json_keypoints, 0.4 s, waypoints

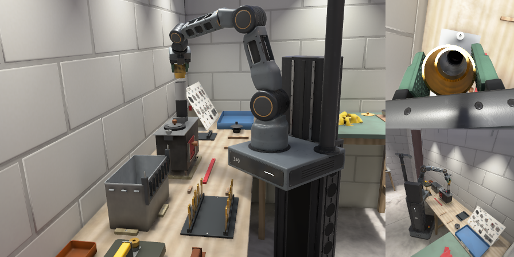R 146 -499 466, -26 -53 -81, -91 42 1, 53. Base. Camera 953 880 594, -51 -82 -26, -84 54 -4
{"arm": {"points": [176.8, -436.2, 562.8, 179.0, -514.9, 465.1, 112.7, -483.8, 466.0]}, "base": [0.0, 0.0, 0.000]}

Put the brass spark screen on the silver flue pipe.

{"arm": {"points": [177.1, -436.3, 556.7, 174.5, -512.9, 459.2, 118.1, -486.3, 459.8]}}
